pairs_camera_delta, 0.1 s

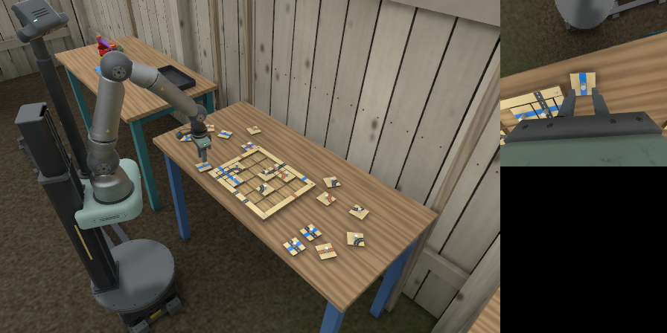R -211 -41 1557, 1 76 64, -51 -55 66, 30. Base. Camera 1809, 0 -77 -64

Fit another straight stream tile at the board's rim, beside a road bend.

position x=+0 y=+3 z=+1 | base forward=+0 left=+0 turn_left=+0.0
